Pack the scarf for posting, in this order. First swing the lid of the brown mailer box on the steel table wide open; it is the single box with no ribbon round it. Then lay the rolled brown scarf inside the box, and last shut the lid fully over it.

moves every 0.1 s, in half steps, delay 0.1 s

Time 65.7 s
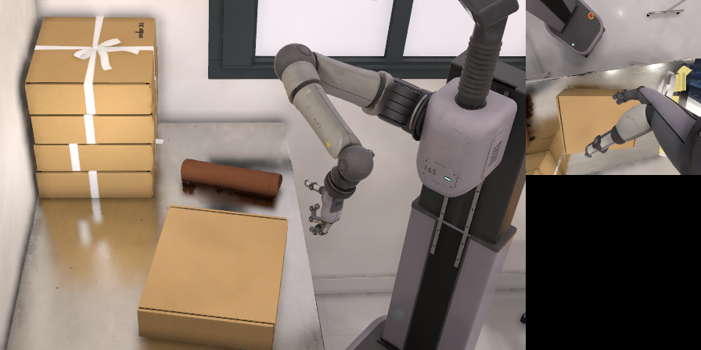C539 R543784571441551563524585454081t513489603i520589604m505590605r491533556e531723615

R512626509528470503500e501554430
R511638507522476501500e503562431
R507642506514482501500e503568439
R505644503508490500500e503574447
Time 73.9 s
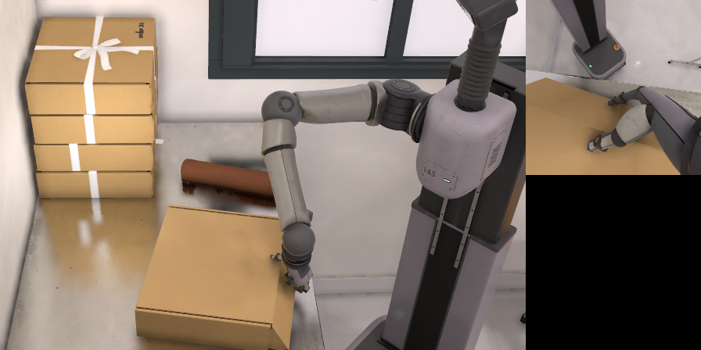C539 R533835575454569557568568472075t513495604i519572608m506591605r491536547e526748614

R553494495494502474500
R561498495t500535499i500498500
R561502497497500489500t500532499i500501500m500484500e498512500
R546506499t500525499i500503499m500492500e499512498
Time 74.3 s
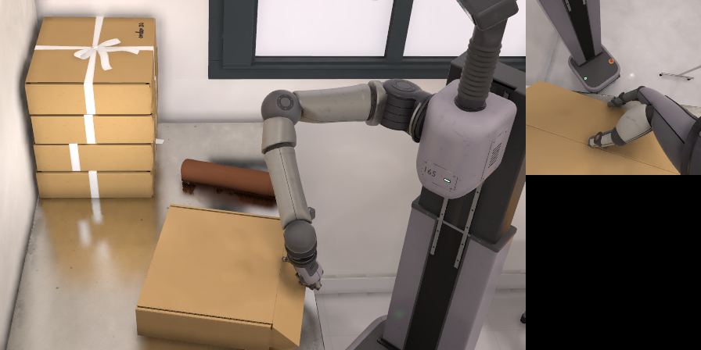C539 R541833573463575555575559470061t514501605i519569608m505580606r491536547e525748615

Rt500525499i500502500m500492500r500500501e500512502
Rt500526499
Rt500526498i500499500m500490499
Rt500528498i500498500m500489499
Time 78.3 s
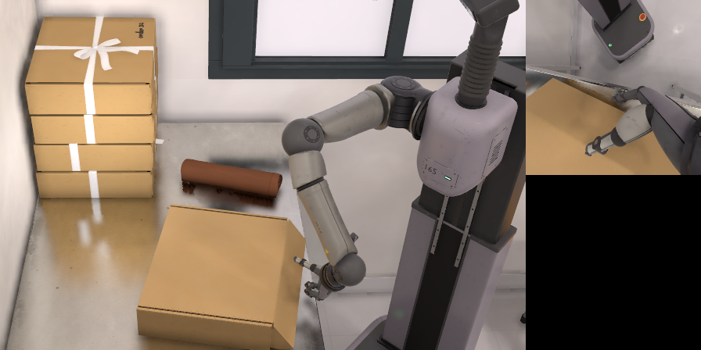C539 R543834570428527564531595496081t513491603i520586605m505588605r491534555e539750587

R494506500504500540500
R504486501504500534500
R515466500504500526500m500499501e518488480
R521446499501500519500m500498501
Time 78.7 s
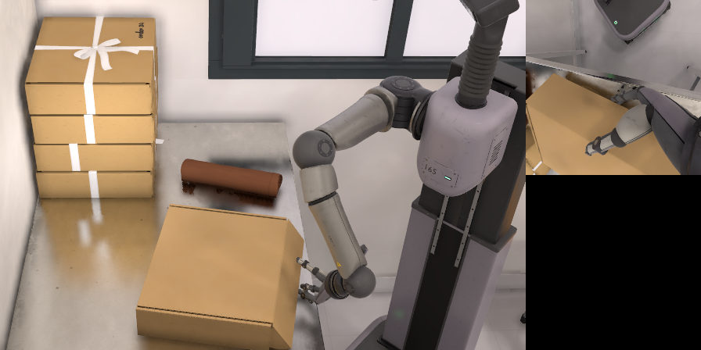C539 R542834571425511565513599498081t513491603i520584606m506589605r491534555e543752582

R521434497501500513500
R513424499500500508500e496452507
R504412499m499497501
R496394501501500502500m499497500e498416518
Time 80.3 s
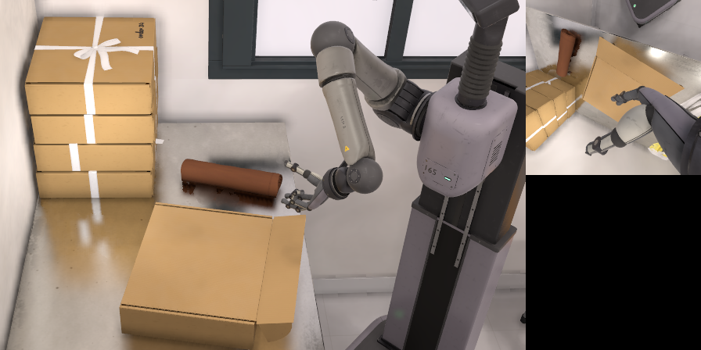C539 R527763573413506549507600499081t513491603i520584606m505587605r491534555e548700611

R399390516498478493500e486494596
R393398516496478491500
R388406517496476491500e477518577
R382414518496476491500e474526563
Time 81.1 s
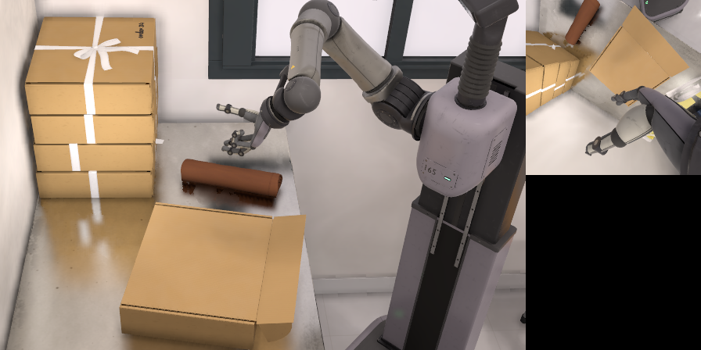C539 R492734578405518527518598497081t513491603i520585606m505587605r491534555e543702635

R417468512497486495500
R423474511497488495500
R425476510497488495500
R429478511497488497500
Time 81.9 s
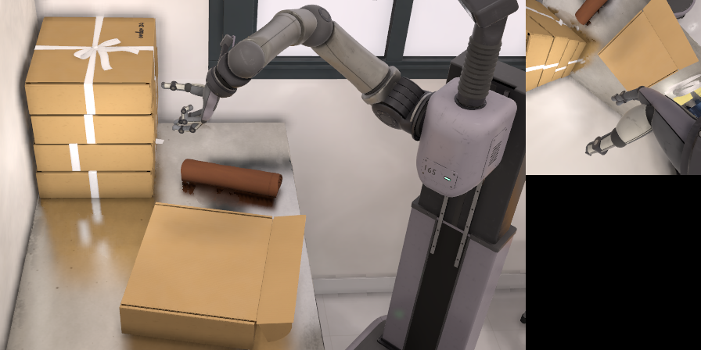C539 R467725581404524513524597497081t513491603i520585606m505587605r491534555e540706635

hold
hold
hold
R524516496500502500500t500502501i500501500m501499500e495506511
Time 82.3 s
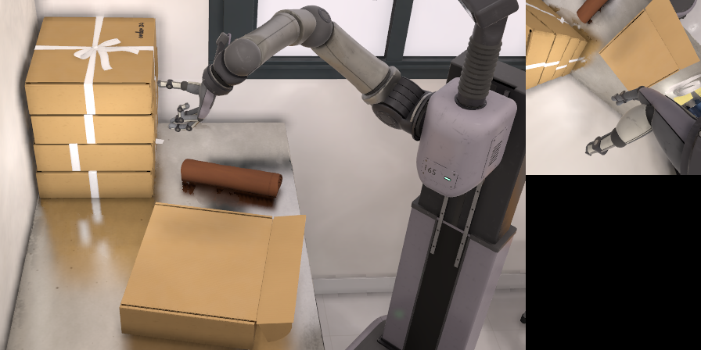C539 R466725581404524512524597497081t513491603i520585606m505587605r491534555e539706635

R546534491t500504501i500498500m501497500e495508521
R573558488500504500500t500508502i500499500m500498500
R592572486501504502500t500505501i500499500m500497500
R605582483501506502500t500505501i500499500
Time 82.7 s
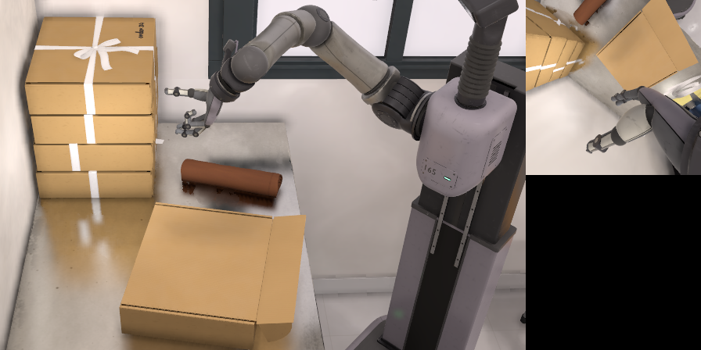C539 R471729580404524513524597497077t513495604i520584606m506585605r491534555e539707637

R612588483501506502500t500513501i500494501m500493500r500500498
R612590483502506500500t500503500i500496500m500495500r500499500e500502500
R612590483502506500500m500495500e499502489
R611590485502506500500t500498499i500499499m500497500r500500501e498500477
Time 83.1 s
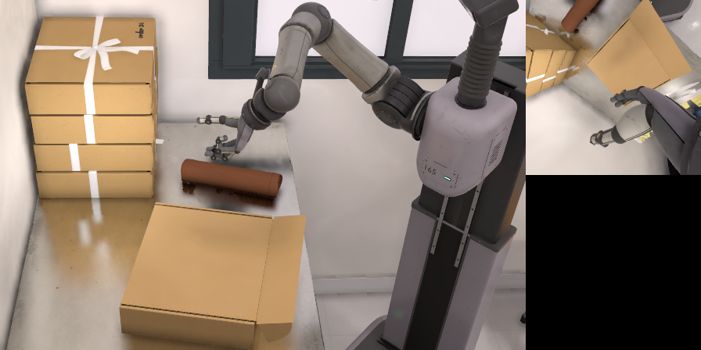C539 R487742578404522516522598497063t513504606i520580606m505580605r491534554e540707640

R612590483502506500500i500498499m500495500e499496465
R612590483502506500500t500502499i500496500
R612590483502506500500t499503500i500495500m500495500
R612590483500506500500t499504500i500494500
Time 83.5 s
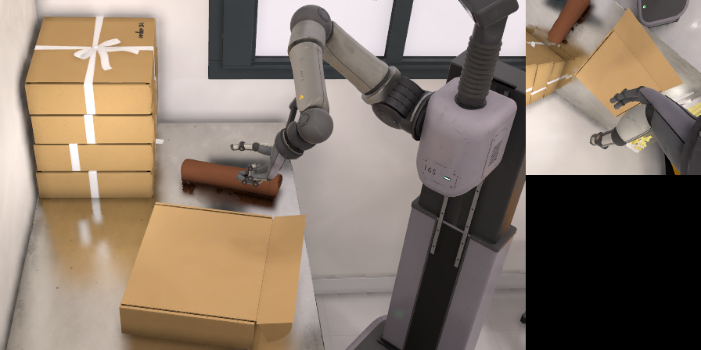C539 R505757575404521520521598498061t513503605i520577605m505575605r491534555e539706635

R612590483500506500500t500505500m500495500
R612590483502506500500i500495500e509504405
R611590485502508500500t500503500i500495500m500495500e512512396
R612590483502508500500t500504500i500495500e516518388
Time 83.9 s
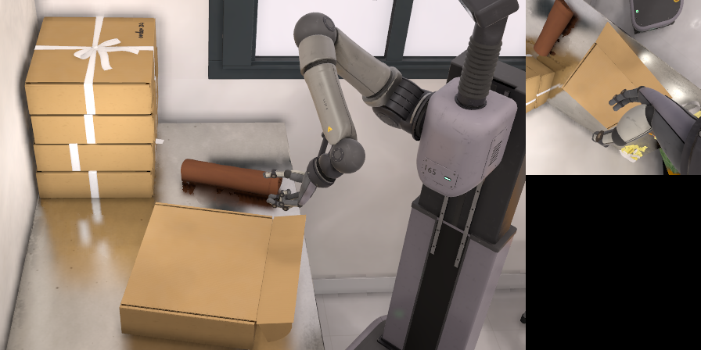C539 R522771572405520523520598497050t513508605i520571605m505570605r491534555e541705622

R609590484t500504500i500495500m500495500e525526383
R607592484501506502500t500504500i500496500e528536379
R603598485t500504500i500495500m500496500
R583610488500504500500t500504500
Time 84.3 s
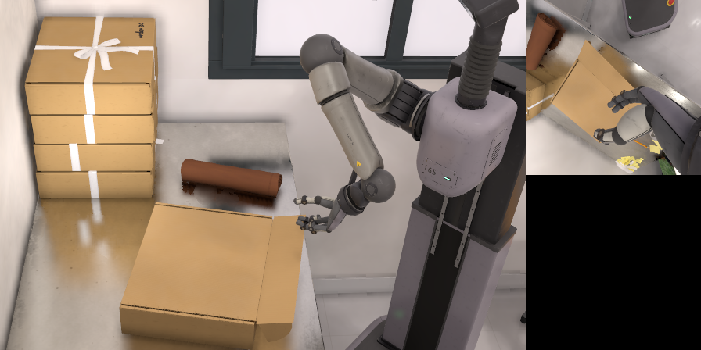C539 R539786570405519527519598498041t513512605i520565605m505565605r491534555e544708604

R562622491500504500500t500504500i500497500m500497500e526576397
R532632496t500502500e516588413
R509634498t500509498i500495499m500495498r500500498e507594432
R481618501t500502500i500499500m500499500r501500500e496580458
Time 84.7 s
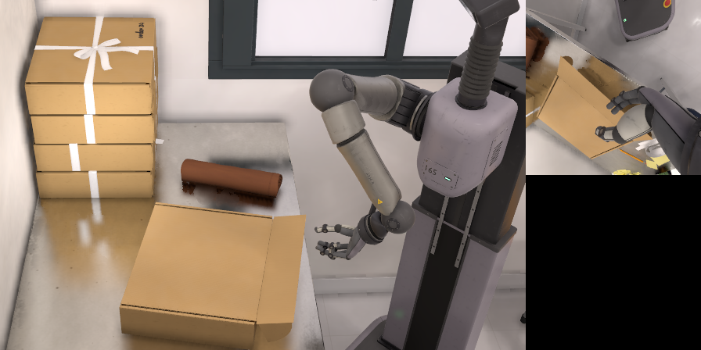C539 R550804568406518529518598498033t513516605i520561605m505561605r491534555e548719587

R462594505t500507499i500497500m500497500r500500499e488564481
R444564509t500498501i500502501m500502501r500500501e479538503
R438540509t500503500i500498500m500498500e475520516
R436524509t500498500i500501500m500501500e474508522
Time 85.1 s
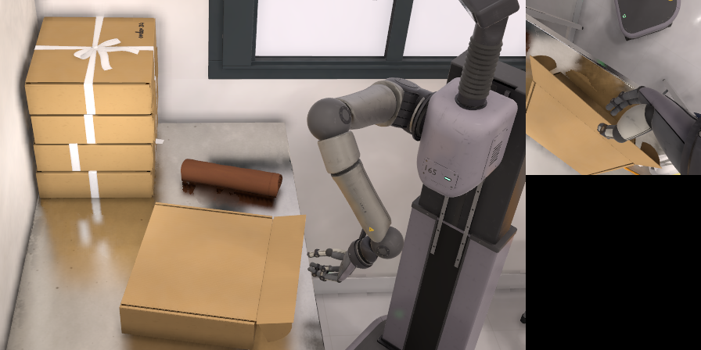C539 R546821568406518529518598498025t513521604i520559605m505559605r492534555e547731581

R442516508t500499500e478504521
R459508506e483502516
hold
hold
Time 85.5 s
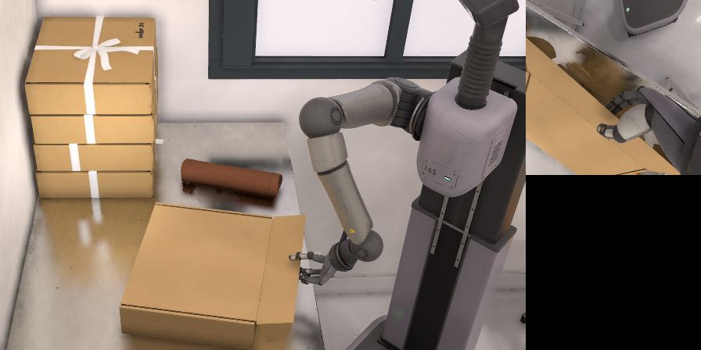C539 R536824570406518529519598498027t513520604i520560605m505560605r492534555e544732585

hold
hold
Rt500504500i500495500m500495500
hold
Rt500504500i500495500
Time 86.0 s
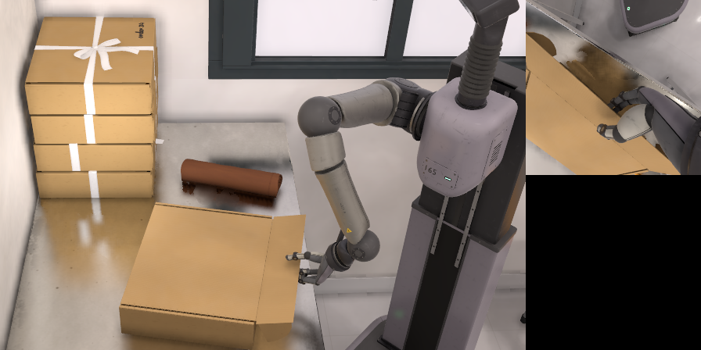C539 R535824570406518529519598498026t513520604i520559605m505559605r492534555e543732585

Rt500504500i500495500m500495500
Ri500495500m500495500
Rt500503500i500495500m500495500
Rt500504500i500495500m500495500
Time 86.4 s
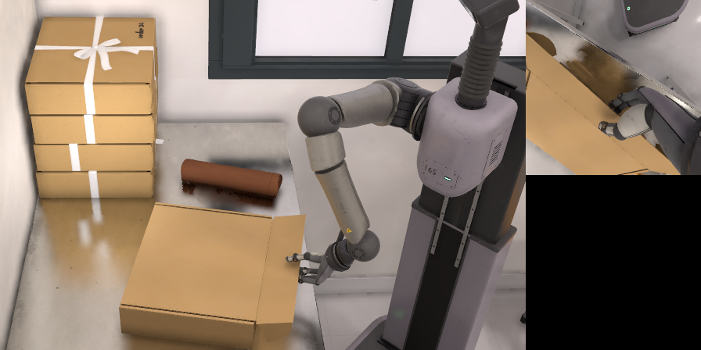C539 R535824570406518529519598498015t513525604i520552605m505552605r492534555e543732585

Rt500504500i500495500m500495500
Rt500504500i500494500m500495500
Rt500504500i500494500m500495500
Rt500504500m500495500
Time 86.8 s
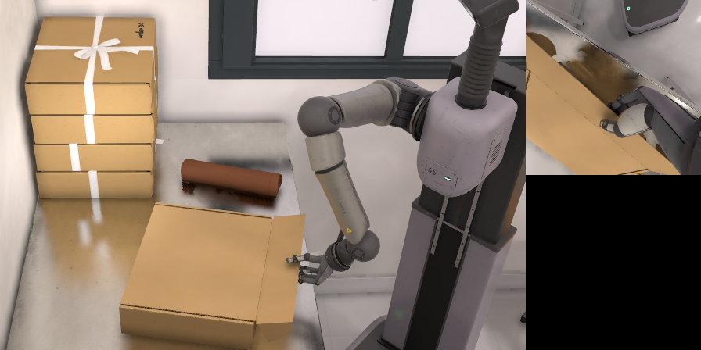C539 R535824570406518529519598498005t513529604i520546606m505547605r492534555e543732585

Rt500504500
R515498500t500502499i500497499m500499499
R536496497t500507498i499495498m500497498r500500499
R560494492500500498500t501511495i498493497m499495496r500500497
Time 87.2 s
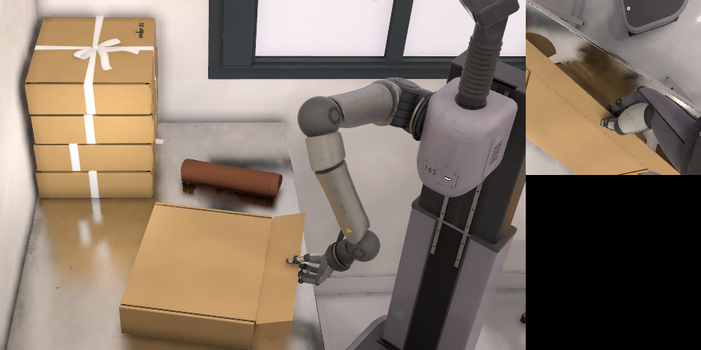C539 R535824570406518529519598498000t513531605i520543606m505544606r492534555e543732585

R579492491t501513495i498493497m499494497
R581480489499500496500e524494479
R570462493498500491500r500500498e514482495
R547440495499500487500r500500498e497462520
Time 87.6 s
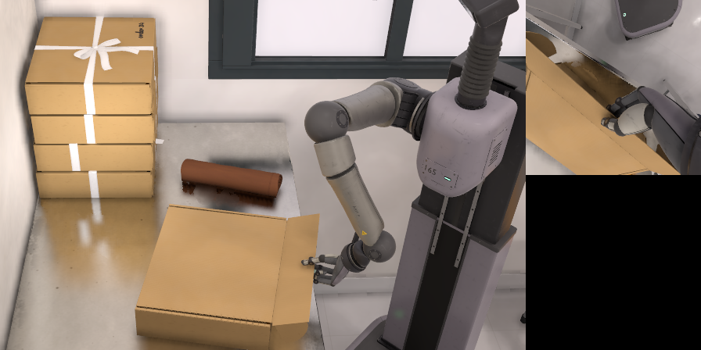C539 R545823569406520529520598498000t513532604i520542605m505543605r492534553e547732581

R521424499498500485500r500500498e483444543
R502418500498500485500e477438558
R494418500498500485500r500500498e476442564
R494434500499500487500
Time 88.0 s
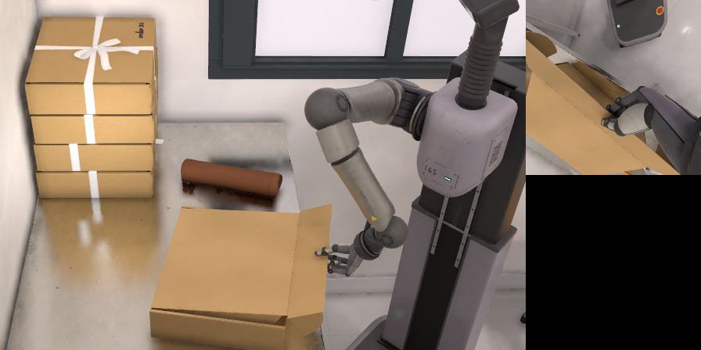C539 R551814568408527529527596496000t513532604i520542605m505543605r492534550e546725586

hold
R500480500r500501498
hold
hold
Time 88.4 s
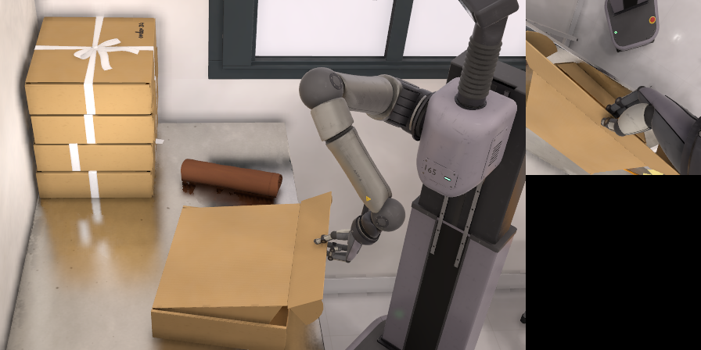C539 R550806568410532528533594496000t513532604i520542605m505543605r492535548e543719593

hold
R495476505500500498500t501510497i498495498m500496498r500501499
R486452507499500496500t500503499i499498499m500499499r500501500
R479426511498500493500t500499500i500501500m500501500r500500501
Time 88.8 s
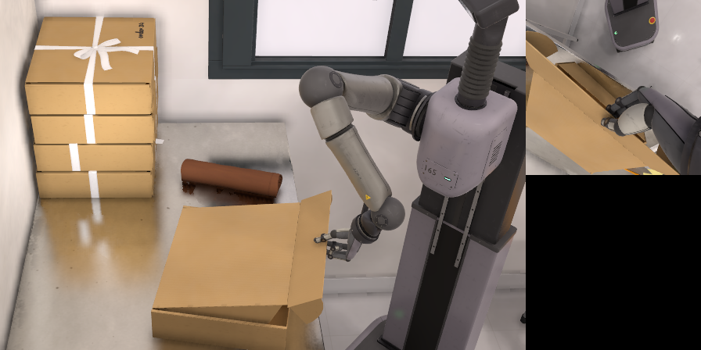C539 R549804568410533529533594496000t513532604i520542605m505543605r492536547e543719593

R474416514498498491500t500498500i500502500m500502500r500499501e481458582
R471410515498498491500t500497500i500504500m500503500e479462590
R467408514498496491500t500496500i501505500m500504500e483468591
R464410512498496493500t500489500i500515500m500514500r500499503e486474587
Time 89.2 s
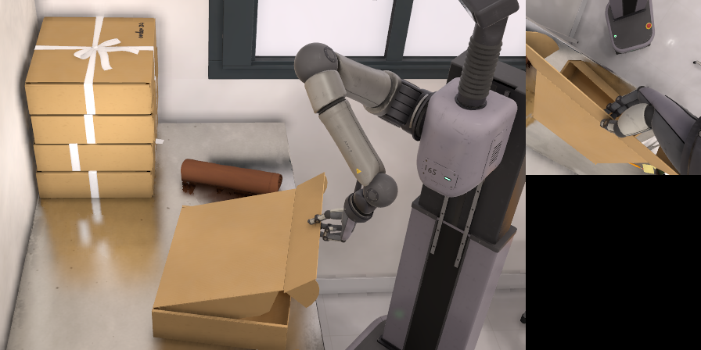C539 R545791570411537527538593495004t512529604i520545605m505546605r492535548e541712605

R458412510497496495500t500481500i500518500m500523499r500499505
R454414509497494497500t500484500i500516500m500523498
R451412508499494498500i499513500m500519498r500500504
R445412507498494500500i499509500m500505501r500500503
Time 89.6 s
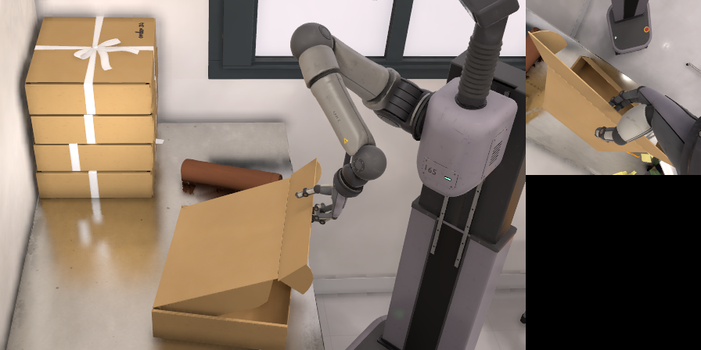C539 R538778572412541524541591494042t512512605i521564606m505569604r492534553e539708619

R438412507498494501500i499506499m501498501e497498567
R432410510497492505500i499503499e498502565
R425410510498492508500m500496500e497504561
R421412511498492510500i500498500
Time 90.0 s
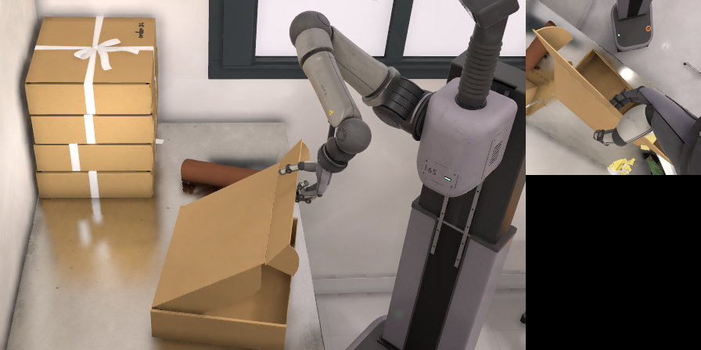C539 R526762573411540519540591495049t512510604i519572605m505570605r492534555e539707633

R417416512498492510500m500497501
R412420513498492508500i501497501
R408424512498492508500
R404430513498492508500
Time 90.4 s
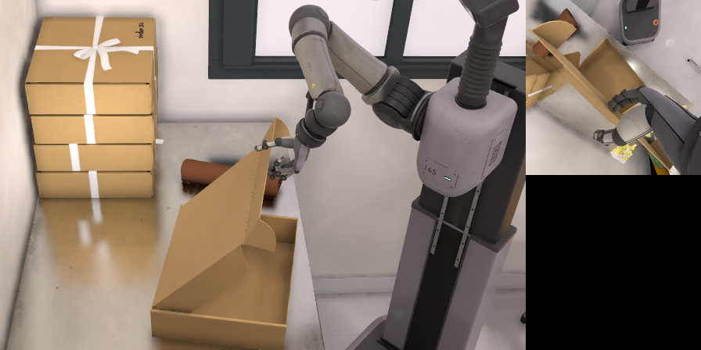C539 R514751575409537515537593495047t512510604i520569605m505569606r492534555e539708639

R402436512498492510500
R400442514499490510500e493514519
R402448514499490510500e492516515
R406458513498492508500m500500499
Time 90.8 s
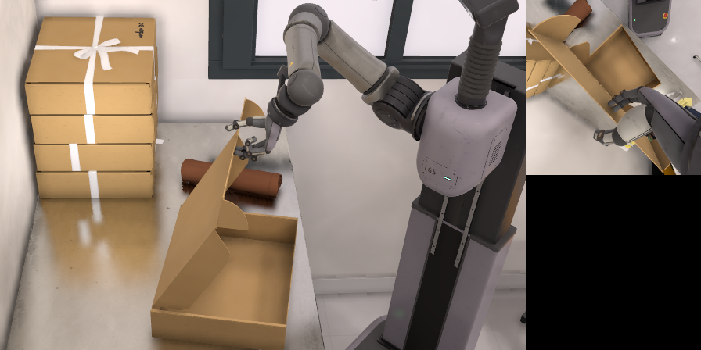C539 R498741577406533511533594496046t512509604i520569606m505568606r492534555e538709643

R413466511498492508500
R419472511498494508500m500501500
R425476510498494508500
R430480509499494506500
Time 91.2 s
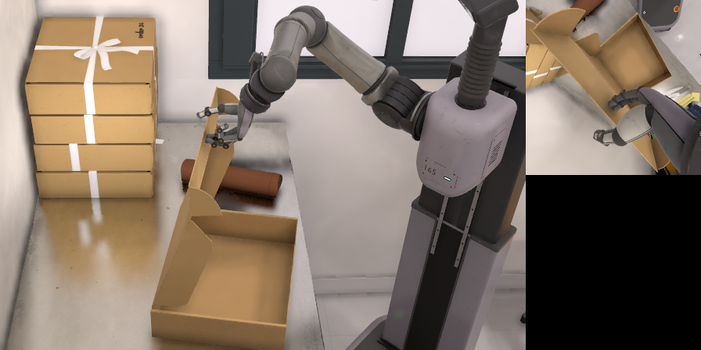C539 R484735579405530506530595496047t512509604i520569606m505569605r492534555e537711644

R438484509499494506500
R457488506
hold
R494496500
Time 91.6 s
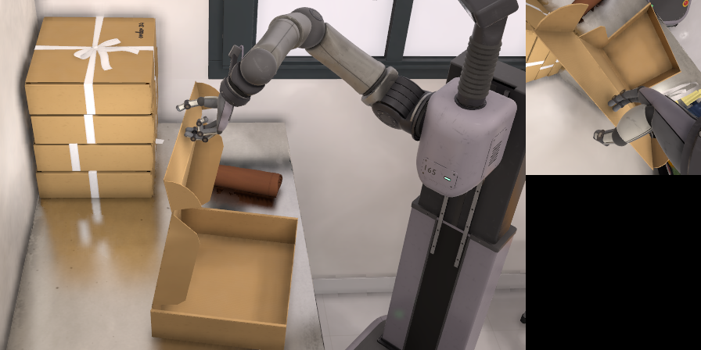C539 R474733580404528503528596496047t512509604i520569606m505569606r492534555e537712643

hold
hold
R528504497t500497500i500503500m500503500
R555512493502500500500t500496500i500505500m500504500e501502513
R582522496509500504500t500494500i500506500m500506500e502502517
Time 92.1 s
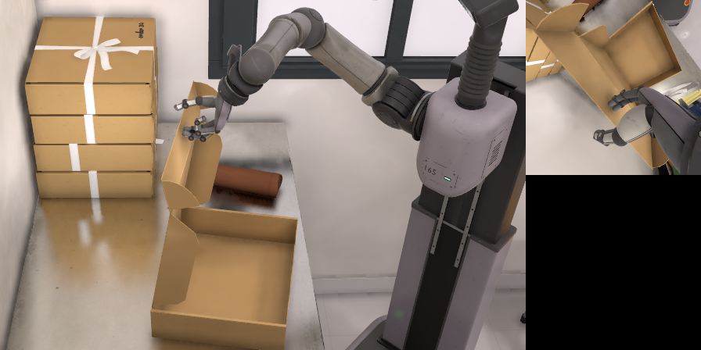C539 R474733580404527503527596496048t512509604i520569606m505569606r492534555e537712643

R590530504518500509500t500496500m500503500
R573536514530500514500m500502500
R548538522537500518500t501500500i499500500
R528540528543500519500
